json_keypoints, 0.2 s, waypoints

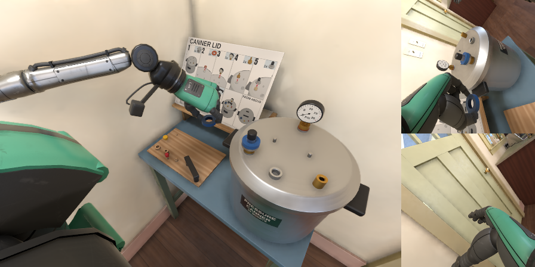R 365 -452 282, 96 22 -16, 23 -97 6, 96, tips 15 -12 123, 21 106 124, 4 106 125, -13 107 122, -28 104 102. L 425 287 298, 42 10 -90, -23 97 0, 22, tips 15 -20 124, 15 -71 125, 7 -45 63, -10 -43 56, -22 -42 51. Base. Head 38 38. Camera 120 53 606, 55 48 -68, 61 -79 -7
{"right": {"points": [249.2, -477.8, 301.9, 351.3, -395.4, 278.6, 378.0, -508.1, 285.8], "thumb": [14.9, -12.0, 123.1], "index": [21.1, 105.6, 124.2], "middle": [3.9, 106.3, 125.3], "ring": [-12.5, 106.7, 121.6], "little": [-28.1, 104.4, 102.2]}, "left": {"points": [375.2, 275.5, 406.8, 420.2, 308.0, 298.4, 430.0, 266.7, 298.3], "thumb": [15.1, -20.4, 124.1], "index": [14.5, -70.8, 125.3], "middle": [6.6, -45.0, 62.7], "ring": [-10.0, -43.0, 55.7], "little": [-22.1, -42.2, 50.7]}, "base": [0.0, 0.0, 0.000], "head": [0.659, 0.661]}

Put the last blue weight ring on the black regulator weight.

{"right": {"points": [249.4, -477.9, 301.9, 351.5, -395.5, 278.5, 378.2, -508.1, 285.7]}, "left": {"points": [367.4, 239.3, 440.5, 417.0, 258.1, 332.1, 419.8, 231.2, 332.0], "thumb": [16.3, -34.2, 121.2], "index": [17.2, -57.1, 122.4], "middle": [6.6, -45.0, 62.6], "ring": [-10.1, -43.2, 55.6], "little": [-21.7, -42.2, 50.6]}, "base": [0.1, 0.0, 0.000]}
